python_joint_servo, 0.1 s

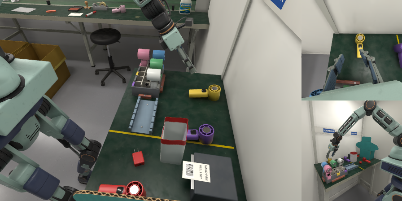R joints -32 44 10 95 -67 25 -102, 600 355 943, 56 7 -83, 27 -96 10, 62. Torso joints 398. Base. Camera 555 -301 1362, -14 70 -71, 98 18 -1
arm.servo_j([-0.558, 0.764, 0.170, 1.651, -1.165, 0.442, -1.786])
arm.gripper.move(0.062)
torso.move(0.398)
base.move(0.000, 0.000, 0.000)

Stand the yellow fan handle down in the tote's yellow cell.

arm.servo_j([-0.329, 0.887, 0.373, 1.460, -0.976, 0.539, -2.215])
